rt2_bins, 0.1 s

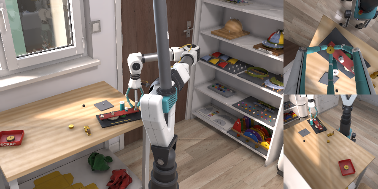R 334 -359 837, 0 0 -100, 48 88 0, 25, tips 0 -20 199, 15 9 199, -16 9 199. Base. Camera -378 1152 1854, 35 -80 -49, -91 -41 1

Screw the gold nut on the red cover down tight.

0 128 128 128 127 128 173 217 128 128 128 128 128 128 128 128 128 128 128 128
